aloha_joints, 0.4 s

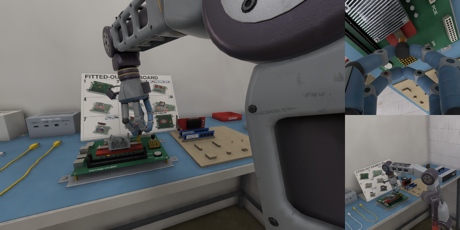R joints -20 9 80 -8 100 52, 711 118 82, -11 -18 -98, 84 -54 1, 16, tips 18 -16 146, 18 16 146, -18 6 143, -18 -6 143. Torso joints 39. Base. Head -19 12. Camera 305 160 214, 92 -32 -22, -32 -95 0
[-0.346, 0.152, 1.404, -0.134, 1.746, 0.900, 0.13, 0.018, -0.016, 0.146, 0.018, 0.016, 0.146, -0.018, 0.006, 0.143, -0.018, -0.006, 0.143, 0.039, 0.000, 0.000, 0.000, -0.329, 0.217]

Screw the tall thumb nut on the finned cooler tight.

[-0.275, 0.171, 1.379, 0.053, 1.791, 1.857, 0.01, 0.019, -0.005, 0.142, 0.017, 0.001, 0.140, -0.018, 0.001, 0.141, -0.018, -0.002, 0.141, 0.039, 0.000, 0.000, 0.000, -0.329, 0.218]
